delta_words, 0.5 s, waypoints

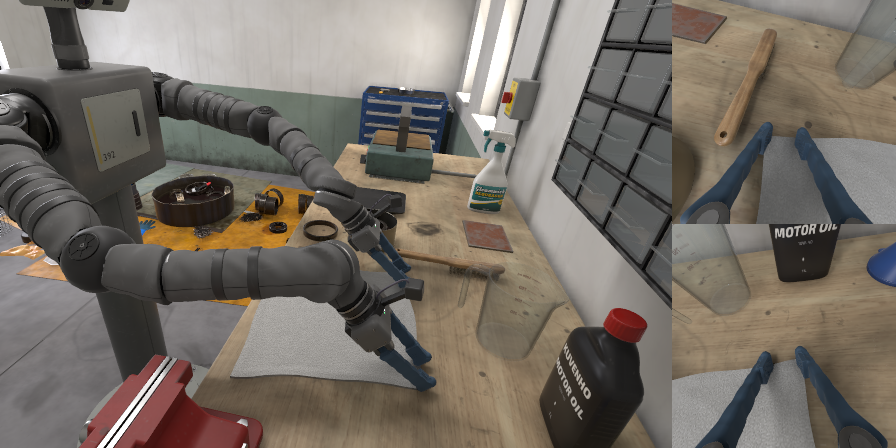R 174 498 434, 68 73 -5, -8 0 -100, 36. L 186 497 705, 68 73 -9, -12 -1 -99, 36. Camera 520, 3 47 88, 100 -6 0

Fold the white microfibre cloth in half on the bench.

R right 1 down 4 away 4 tipaway 0 close 15 L down 4 near 4 tipaway 0 close 13
